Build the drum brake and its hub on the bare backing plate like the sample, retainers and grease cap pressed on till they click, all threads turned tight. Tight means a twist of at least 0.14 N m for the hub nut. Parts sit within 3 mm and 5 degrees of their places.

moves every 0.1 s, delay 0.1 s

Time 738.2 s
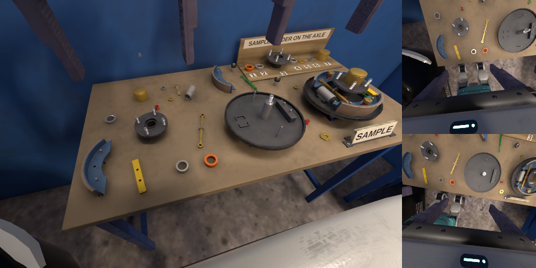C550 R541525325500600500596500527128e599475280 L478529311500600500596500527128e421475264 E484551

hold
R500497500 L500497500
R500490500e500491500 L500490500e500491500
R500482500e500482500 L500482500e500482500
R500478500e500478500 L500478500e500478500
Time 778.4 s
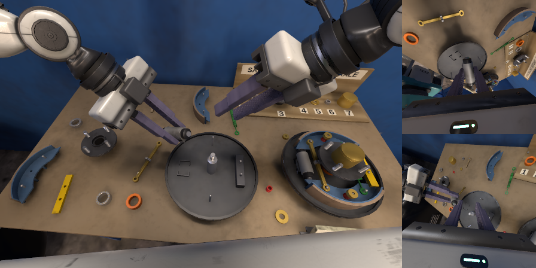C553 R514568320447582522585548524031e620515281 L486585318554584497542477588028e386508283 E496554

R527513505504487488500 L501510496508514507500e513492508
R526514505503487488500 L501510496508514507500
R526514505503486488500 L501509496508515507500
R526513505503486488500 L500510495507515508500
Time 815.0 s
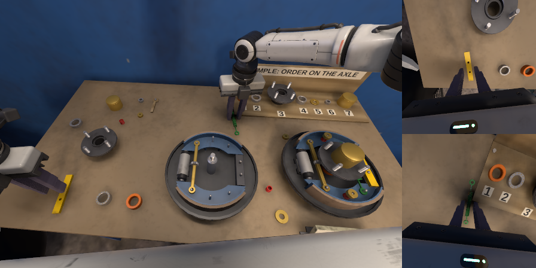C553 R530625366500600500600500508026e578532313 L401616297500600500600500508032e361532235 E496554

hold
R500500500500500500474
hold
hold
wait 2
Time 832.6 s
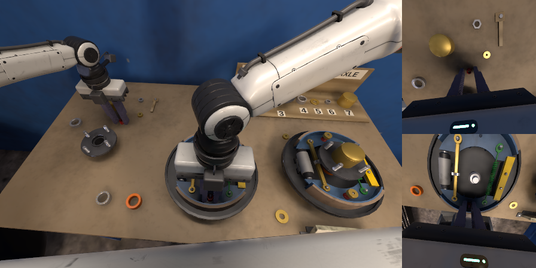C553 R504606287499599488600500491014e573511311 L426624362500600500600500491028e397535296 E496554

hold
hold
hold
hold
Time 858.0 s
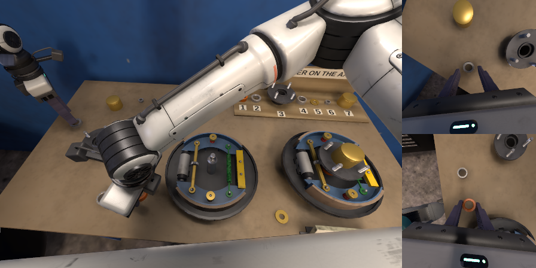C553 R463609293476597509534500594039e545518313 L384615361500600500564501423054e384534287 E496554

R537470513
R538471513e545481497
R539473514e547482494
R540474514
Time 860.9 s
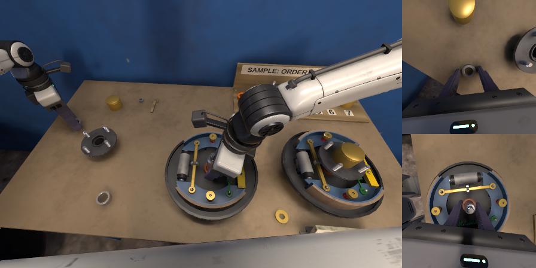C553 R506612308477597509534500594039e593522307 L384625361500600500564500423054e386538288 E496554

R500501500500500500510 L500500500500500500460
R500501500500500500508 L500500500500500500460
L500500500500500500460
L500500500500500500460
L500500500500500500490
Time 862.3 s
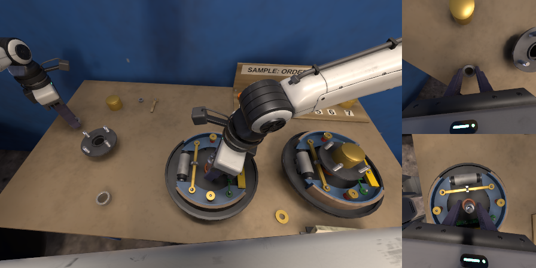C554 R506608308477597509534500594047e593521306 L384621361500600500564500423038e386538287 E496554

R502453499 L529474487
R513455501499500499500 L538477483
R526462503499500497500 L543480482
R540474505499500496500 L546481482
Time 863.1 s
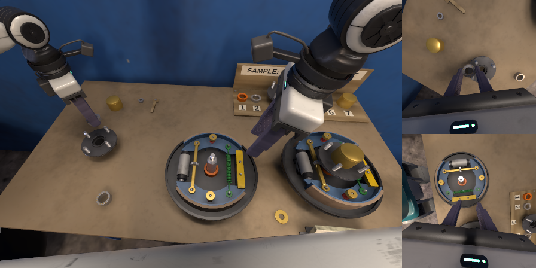C553 R535581311484599506534500594047e617512284 L420603345499600501564501423038e381525282 E496554

R554489508499500494500e525510469 L547490480e508492508
R555489508499500495500e521511470 L547489481
R555489507498500495500e518511472 L547489481
R555489507498500494500e515511475 L547490480
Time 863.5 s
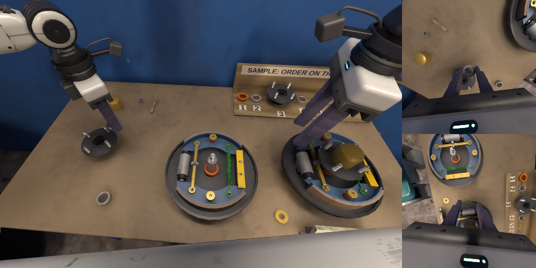C553 R556576313489599504534500594047e626516273 L438598337499600501564501423038e384522285 E496554

R555489508499501494500e511510478 L546490480
R552489508499501494500e509507481 L546490480
R548491507498500495500 L547490481
R538493505499500496500 L547490481
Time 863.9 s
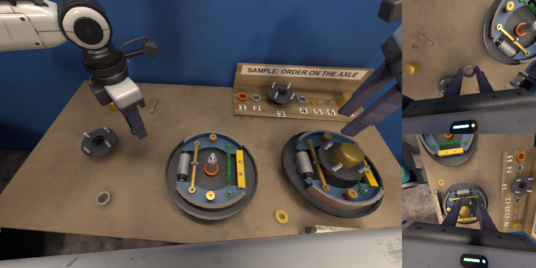C553 R579571316496600501534500594047e631521262 L459594328499600501564501423038e392518292 E496554

R526495504499500497500 L547490480
R514497502 L547490480
R505500501500501498500 L546490481e535490514
L546490481e537489512
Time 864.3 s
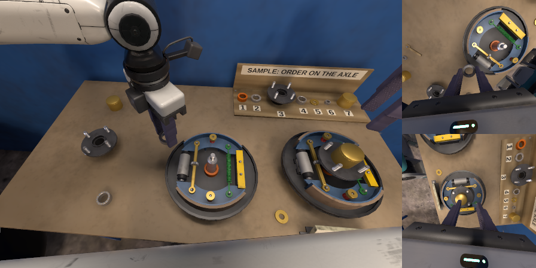C553 R589569317499600500534500594047e632523259 L483589318499600500564501423038e410513300 E496554

L546490481e538490510
L544493482
L539497483
L527503488
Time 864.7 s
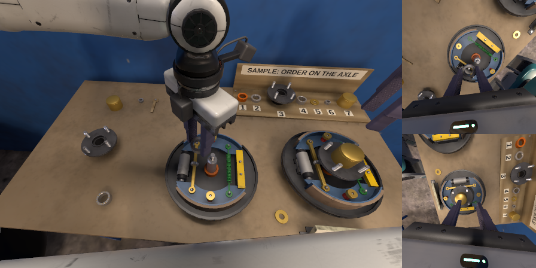C553 R589569317500600500535500594047e632522259 L500586310499600500564501423038e424510304 E496554

L515508494
L506507498
hold
L500500500
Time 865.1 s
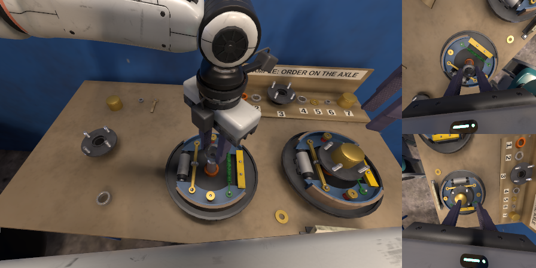C553 R589569317500600500535500594047e632522259 L506588308500600500564500423038e432511305 E496554

hold
L500501500
L499503500
L499506499
L500509500
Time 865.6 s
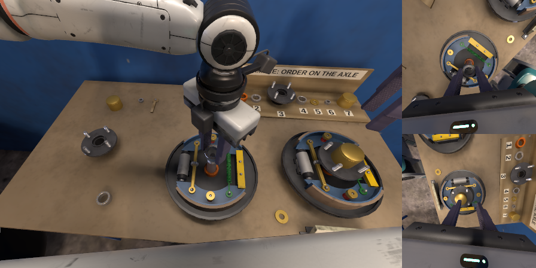C553 R589569317500600500535500594047e632522259 L506589308500600500564500423038e431512305 E496554

L500512500
L500519500
L500526500
L500529500e503512503
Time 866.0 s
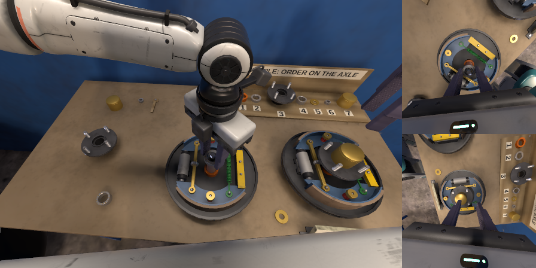C553 R589569317500600500535500594047e632522259 L506596308500600500564500423038e432515306 E496554

L500529500e503510502
L500522500e502510502
L500514500
L500507500
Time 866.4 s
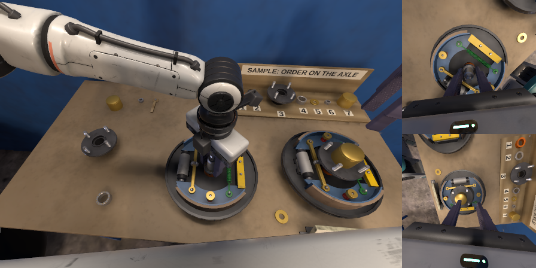C553 R589569317500600500535500594047e632523259 L506608308500600500564500423038e433521307 E496554

hold
hold
L500501499500500500510
L500501499500500500509
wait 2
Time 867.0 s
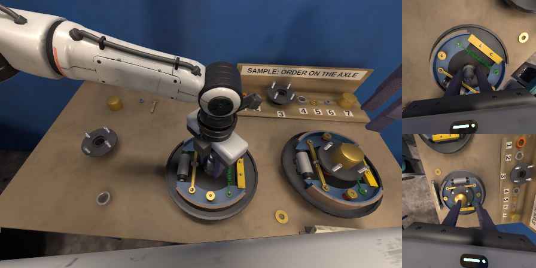C553 R589570317500600500535500594047e632522259 L506609308500600501564501423039e433522307 E496554

L499501500
hold
hold
hold
L501487500
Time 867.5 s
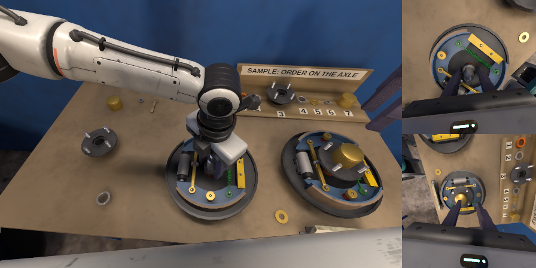C553 R589570317500600500535500594047e632522259 L506609307500600500564500423047e433522307 E496554

L500473500
L496462501
L489458503500501500540
L473472509499503500540e472485492
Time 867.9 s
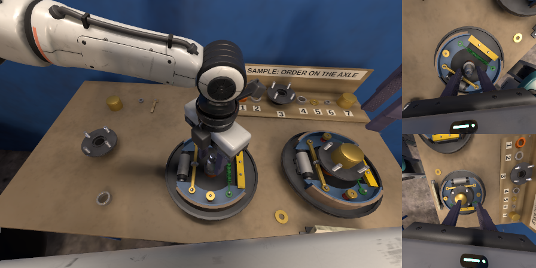C553 R589570317500600500535500594047e632522259 L504596308500600501564501423047e429515306 E496554

L456491513499505500540
L449503515500506500540
L448509515500506500540
L448510515500505501532
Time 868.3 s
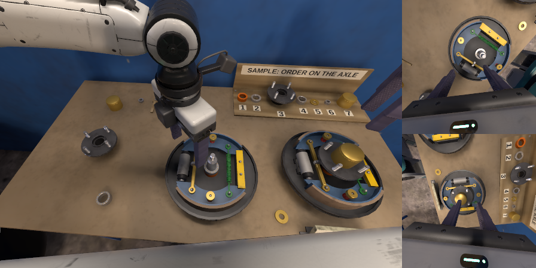C553 R589569317500600500535500594047e633522259 L486592314501600500558500418106e409515300 E496554

R500500500 L448510515500505501500e461506481
L449510516500506501500e463506479
L449509515500506501500e466508478
L448509515500506501500e469508477
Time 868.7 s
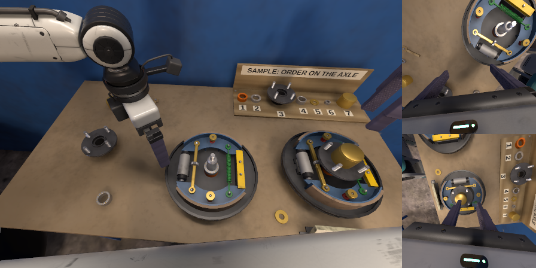C553 R589569317500600500535500594047e632522259 L462597321500600500550500413128e392519291 E496554

L448510515500506500500e471509476
L449510515500505500500e475509477
L449510516500505501500e479509479
L449511516500506501500e483508481
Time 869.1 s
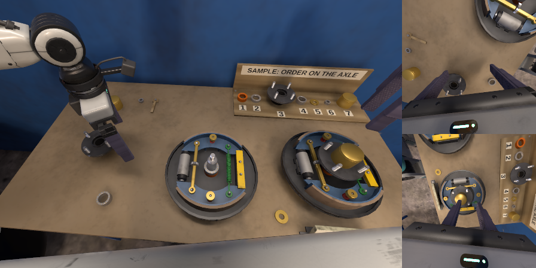C553 R589569317500600500535500594047e632522259 L442601327501600500543499410128e382522283 E496554

L452515514500506501500e485508482
L461524512501504501500e490510488
L471532509501503501500
L485530505
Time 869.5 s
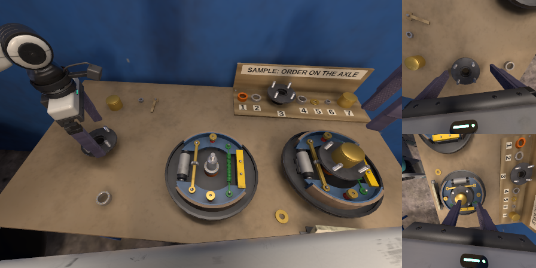C553 R589569317500600500535500594047e632522259 L422608334500600500536500407128e376526276 E496554

L496523502
L500512500
L500504500
hold
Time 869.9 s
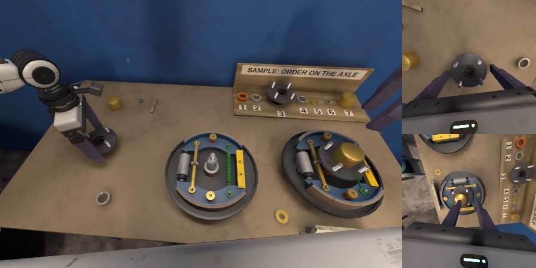C553 R589569317500600500535500594047e632522259 L418618335500600500535500406128e375530276 E496554

hold
L501499500500501500500
L501499500500501500460
L501499500500501500460
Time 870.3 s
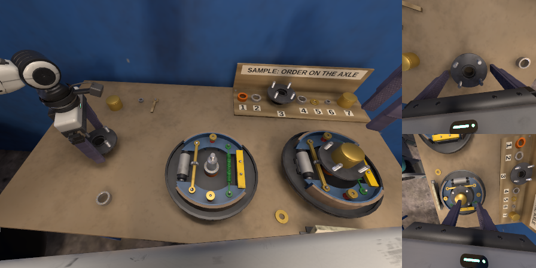C553 R589569317500600500535500594047e632522259 L418618335500600500534500406128e375530276 E496554

L501499500500500500460
hold
L500500500500500500460
L500500499500500499460
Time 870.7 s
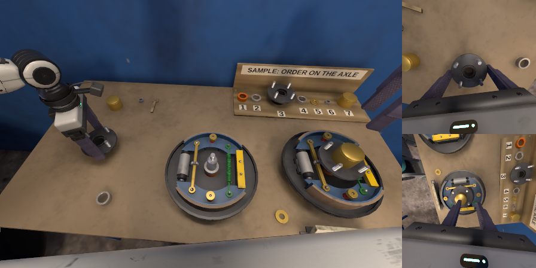C553 R589569317500600500535500594047e632522259 L418618335500600500534500406108e375530276 E496554

L500500499500500499490
L500500499500500500490
L500500499499500500490
hold
hold
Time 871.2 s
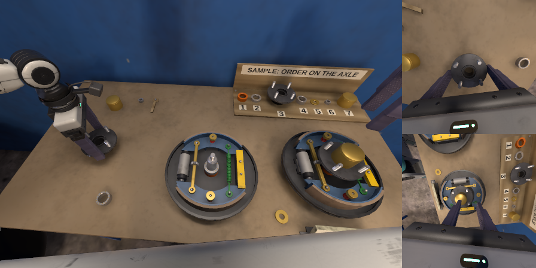C553 R589569317500600500535500594047e632522259 L418618335500600500534500406108e375530276 E496554

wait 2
L502488499
L508477497499501500500
L523468497501503500500
L537469491501505500500e508484509
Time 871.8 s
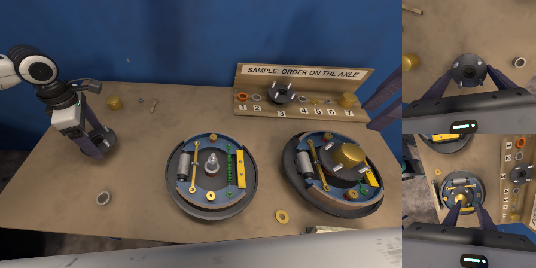C554 R589569317500600500535500594047e633522259 L420614334500600499533499406108e376529276 E496554

L545470488501507500500
L548473486500507500500
L549476486500507500500
L549478486500507500500
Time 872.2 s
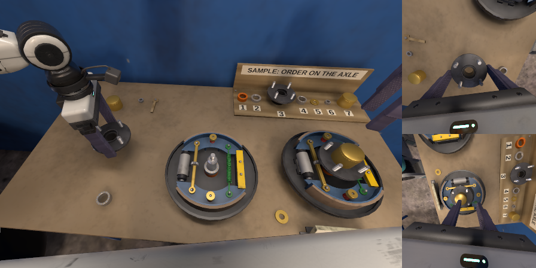C554 R589569317500600500535500594047e632522259 L441601328500600500523500403108e383522284 E496554

L549478485500507499500e526485521
L549478486500507499500e527485520
L548478486500506499500e530487520
L548478486500506500500e532486519
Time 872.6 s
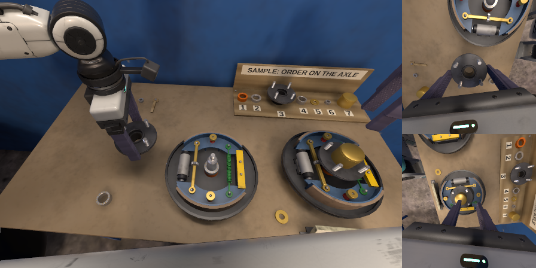C553 R589569317500600500535500594047e632522259 L462593321500600500513500401108e395517293 E496554

L548478486500507500500e536485518
L549478486500507499500e538486516
L549477486500507499500e540487514
L548479486500507500500e541486511
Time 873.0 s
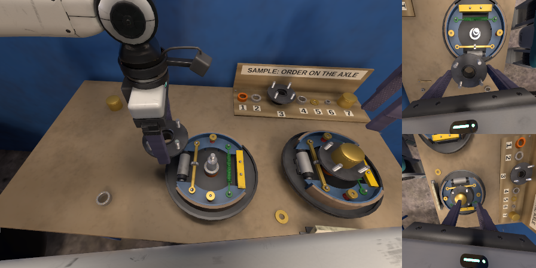C554 R589569317500600500535500594047e632522259 L481585315500600500504500400108e408512299 E496554

L546483486501507500500e542489509
L543489487501506499500e538495507
L531499491500504499500e529500505
L518505495e516502503
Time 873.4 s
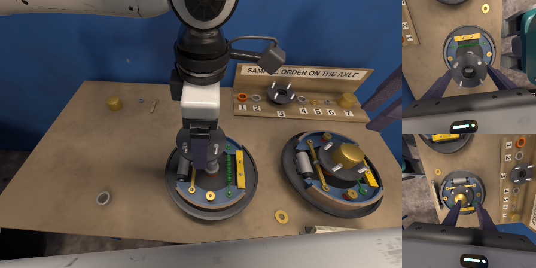C553 R589569317500600500535500594047e632522259 L503579308500600500492500400108e429508304 E496554

L507504498500501499500e506501501
Le501500500
hold
hold
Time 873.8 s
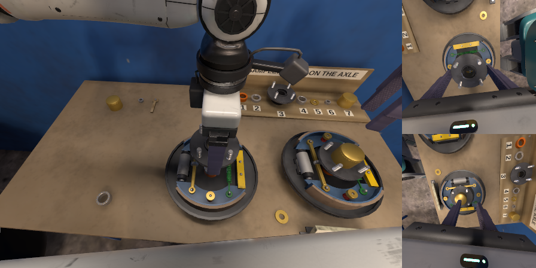C554 R589569317500600500535500594047e632522259 L506581308500600500491500400108e431509304 E496554

L499501500
L499504501
L499507501
L500509500
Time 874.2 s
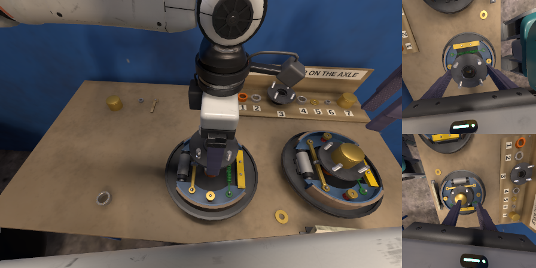C553 R589569317500600500535500594047e632522259 L506583308500600500491500400108e431510304 E496554

L500516499
L500523499e503510503
L500527499e503511503
L500526500e503512503
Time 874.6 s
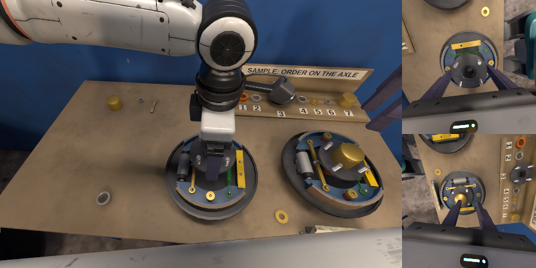C553 R589569317500600500535500594047e632522259 L506591308500600500491500400108e431514305 E496554

L499519500e503510502
L499511499e502506501
L500503499e502501500
hold
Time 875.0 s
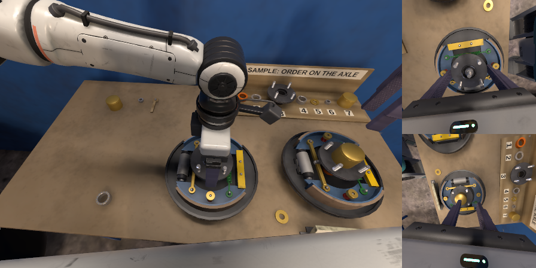C554 R589569317500600500535500594047e632522259 L506601308500600500491500400108e432518306 E496554

L500498500
hold
L500501500500500500510
hold
hold
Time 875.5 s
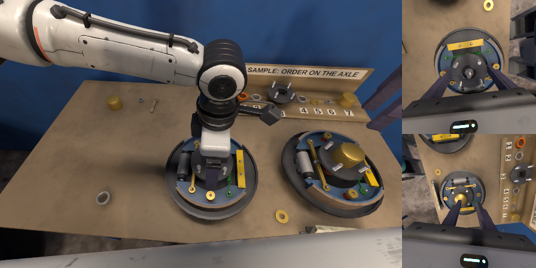C553 R589569317500600500535500594047e632522260 L506601308500600500491500400109e432518307 E496554

hold
hold
hold
L499489499
L495479499499499501460
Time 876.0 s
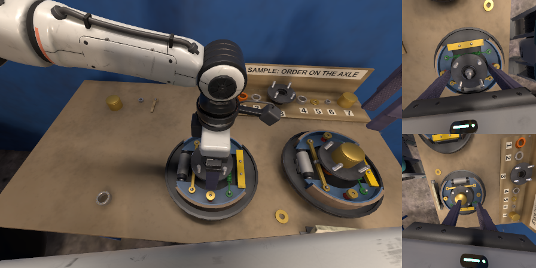C553 R589569317500600500535500594047e632522259 L506601308500600500491500400118e432517306 E496554

L481481496499494501460
L466489492499489501460
L456499490499487502460e463494491
L453508489499486503465e461497489
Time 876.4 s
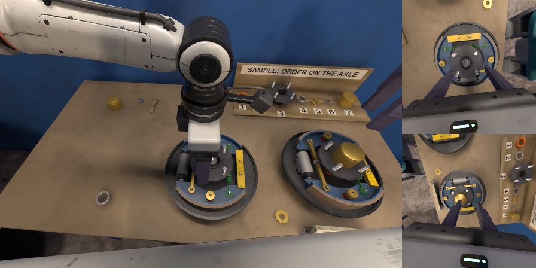C553 R589569317500600500535500594047e632522259 L495594306499600499503499400078e420514304 E496554

L453512490499486502500e461502487
L452513490498485502500e459504484
L452513489498485503500e459503481
L452513489499486503500
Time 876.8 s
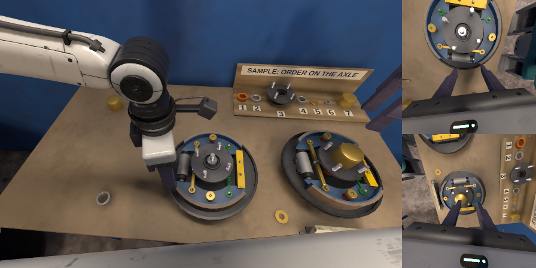C553 R589570317500600500535500594047e632522259 L477599302497600497522498403061e405515299 E496554

L453512489499486503500
L453513489499486503500
L452513489499486503500
L453513489499486503500e468506467
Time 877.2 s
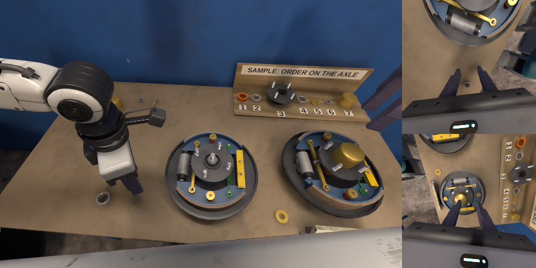C553 R589569317500600500535500594047e632522259 L455605297494600495543498410051e388518288 E496554

L456512490499486503500
L461511492500488503500
L473512494500492503500
L485512497500496502500
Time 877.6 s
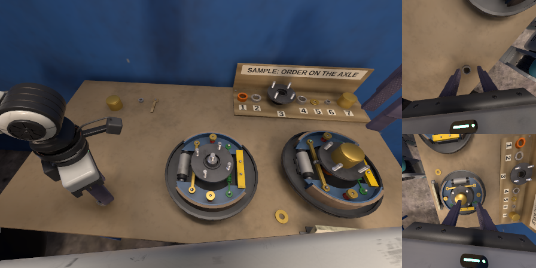C553 R589569317500600500535500594047e632522259 L434611293492599493562499422051e372523271 E496554

L494507500
hold
L500500500
hold
L500502500
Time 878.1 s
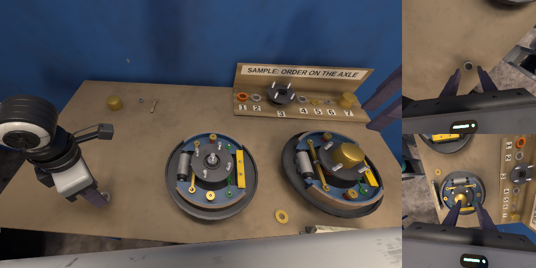C553 R589569317500600500535500594047e632522259 L432613292491599493564500423051e372524270 E496554

L500510500
L499519500
L499520500
L500517500
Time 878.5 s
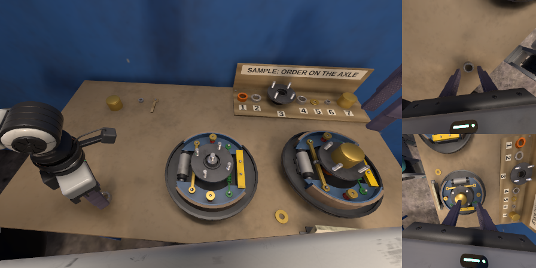C553 R589569317500600500535500594047e632522259 L431619292491599492564500423051e372527271 E496554

L500510500
hold
L500500500
L500500500500499500460
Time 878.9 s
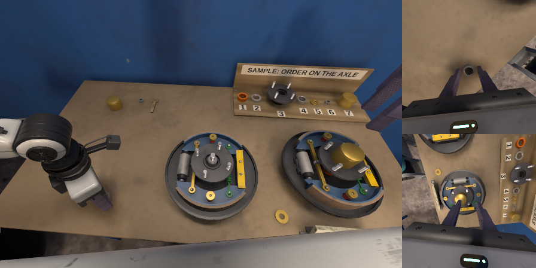C553 R589569317500600500535500594047e632522259 L431623292491599492564500423051e373528272 E496554

L500500500500499500460
L500500500500500500460
hold
L500500500500500500465
